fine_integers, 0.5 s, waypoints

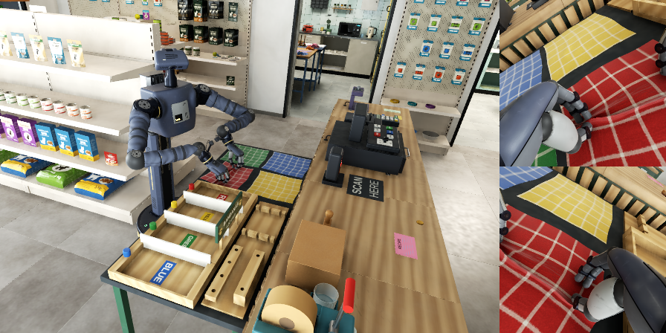R 500 -73 14, -1 20 -98, 97 24 4, 17, tips 16 32 123, 24 65 125, 6 63 123, -10 40 64, -21 39 58. L 464 85 14, 8 -19 -98, -97 -23 -4, 3, tips 16 -39 121, 23 -57 123, 6 -58 122, -9 -40 60, -21 -40 55. Base. Camera 1464 -1208 929, -50 72 -49, 80 59 5
50022,-7330,1419,-18411,-23657,-2261,1710,1560,3208,12295,2365,6528,12511,607,6308,12334,-990,3961,6437,-2124,3886,5849,46450,8527,1362,23721,-18894,2716,327,1648,-3913,12059,2263,-5664,12325,587,-5816,12203,-947,-3992,5986,-2093,-3960,5475,0,0,0

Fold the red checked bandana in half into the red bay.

50091,-7322,1474,-18404,-23609,-2197,3436,1508,2187,12548,2397,6827,12563,618,7451,12763,-990,4061,6637,-2110,3894,5941,46464,8534,1373,23736,-18898,2601,914,1535,-3209,12327,2259,-5510,12423,591,-5748,12278,-1040,-4214,5846,-2093,-4060,5275,-8,0,12
